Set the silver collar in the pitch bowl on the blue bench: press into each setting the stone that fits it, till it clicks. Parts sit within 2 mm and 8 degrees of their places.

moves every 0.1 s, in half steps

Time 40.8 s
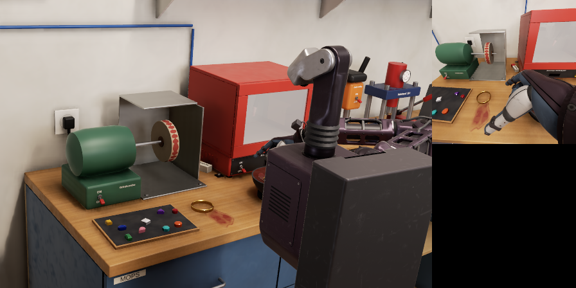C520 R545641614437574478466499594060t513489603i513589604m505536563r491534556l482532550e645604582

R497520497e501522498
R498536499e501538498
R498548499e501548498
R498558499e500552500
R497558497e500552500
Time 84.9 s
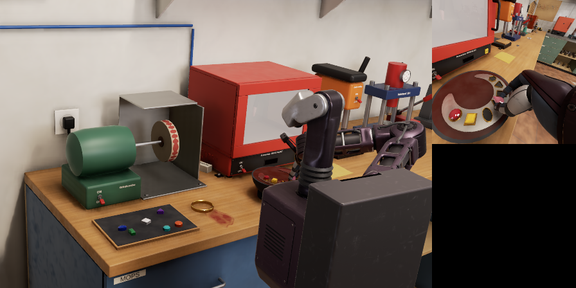C520 R573661641465586536571500570005t513526605i513550606m506537557r492535551l482534546e634609587

R497508497500496500500
R500512497
R498514499500498500500
R497510500
R496502502
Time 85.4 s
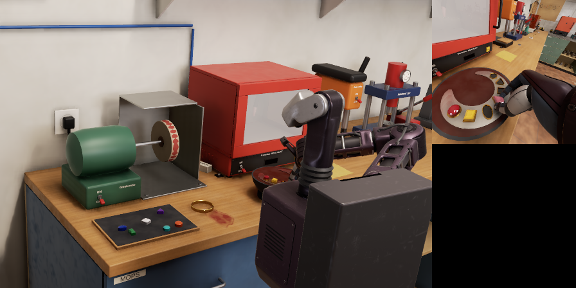C520 R573664641464586535570500572005t513526605i513550606m506537557r492535551l482534546e634610588

R499500502
R503500500
R504500495
R501500493
R495500493
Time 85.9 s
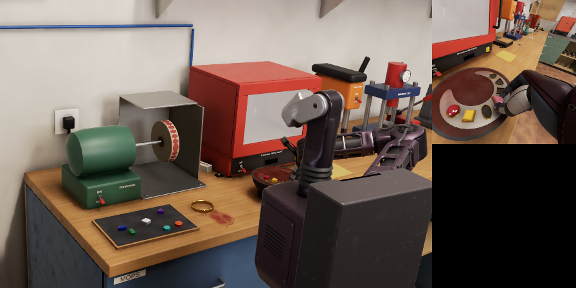C520 R573664641464586535570500572005t514525605i513550606m506537557r492535551l482534546e635611587

R493500496
hold
R498502499t500506498i501492498
R500502500r500500499
Rt500507498i501491498m500500499l500500499
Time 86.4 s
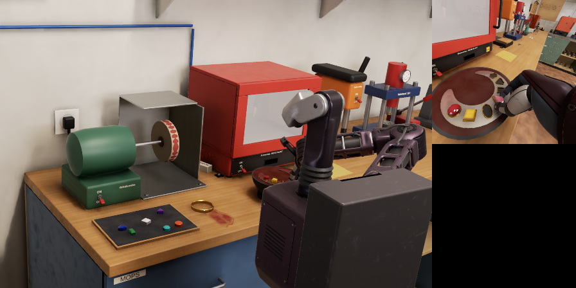C520 R573664641464586535570500572005t513526605i513551606m506537557r492535551l482534546e634610588

Ri501491497m500500498r500501498
Rt500508498
Rl500500499
Rt500504499i501496499
R498500499t500501500i500500501m500500501r500499501l500500501
R498498499497500497500t500498500i500502500l500500501
R498496499494500495500t500496500i499504500
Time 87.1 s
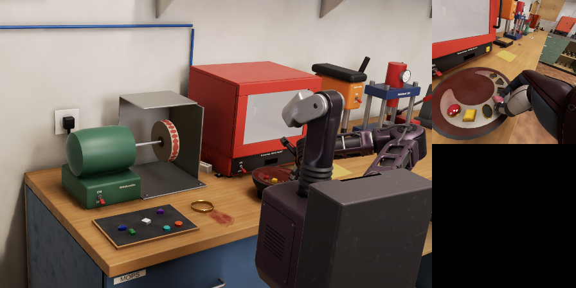C520 R573664641465587534570500572007t513525605i513552607m506537556r492535549l482534545e634610588

R497490500490500487500t500496500
R494482501488500477500t500498500e461454507
R493476502487496471500t500501500i500502500m500500502r500500502l501499502e455444504
R496476505487488471500i500501499e463456501
R501484508487482471500t499501500l501499503
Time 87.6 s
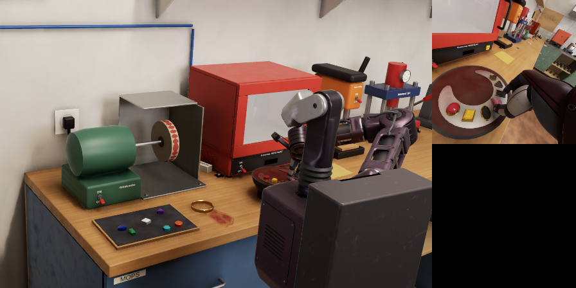C520 R573661641479594526568495573011t513523605i512555606m506537557r492535551l482534546e626601589

R503490515490480471500m499500502r500500502l500499502
R502496517492480472500
R502502517493482474500m500500502r500500502l500500502
R501508511495488481500m500500502
R501514506r500500502
